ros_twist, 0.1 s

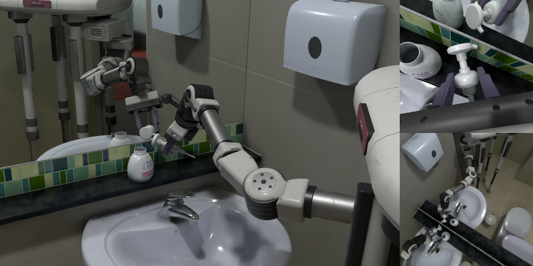R 627 676 1015, 34 46 -82, 94 -21 27, 41. Camera -628 294 1550, 91 21 -35, 23 -97 2

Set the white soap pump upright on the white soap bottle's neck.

twist: {linear: {x: -0.017, y: 0.006, z: 0.075}, angular: {x: 0.44, y: -0.28, z: -0.33}}
gripper: {position: 0.031}
